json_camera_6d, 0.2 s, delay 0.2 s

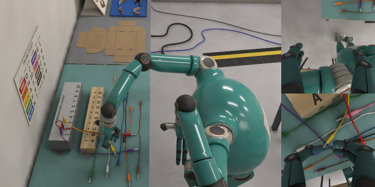R -148 252 1756, 0 74 67, 45 -60 66, 23, tips 0 -21 129, 12 19 131, -12 19 131. L 157 209 1382, 0 72 69, 4 -69 72, 126, tips 0 75 145, 12 -74 147, -12 -74 147. Base. Camera 1449, 0 -73 -69
{"right": {"position": [-0.148, 0.252, 1.756], "rotation": [-0.891, -0.309, 0.334, 0.455, -0.600, 0.659], "gripper": 0.023, "thumb": [0.000, -0.021, 0.129], "index": [0.012, 0.019, 0.131], "middle": [-0.012, 0.019, 0.131]}, "left": {"position": [0.157, 0.209, 1.382], "rotation": [-0.999, -0.026, 0.029, 0.039, -0.689, 0.724], "gripper": 0.126, "thumb": [0.000, 0.075, 0.145], "index": [0.012, -0.074, 0.147], "middle": [-0.012, -0.074, 0.147]}, "base": [0.000, 0.000, 0.000]}

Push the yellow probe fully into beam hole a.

{"right": {"position": [-0.156, 0.244, 1.762], "rotation": [-0.629, -0.536, 0.563, 0.778, -0.429, 0.460], "gripper": 0.023, "thumb": [0.000, -0.021, 0.129], "index": [0.012, 0.019, 0.131], "middle": [-0.012, 0.019, 0.131]}, "left": {"position": [0.157, 0.209, 1.382], "rotation": [-0.999, -0.026, 0.029, 0.039, -0.689, 0.724], "gripper": 0.126, "thumb": [0.000, 0.075, 0.145], "index": [0.012, -0.074, 0.147], "middle": [-0.012, -0.074, 0.147]}, "base": [0.000, 0.000, 0.000]}
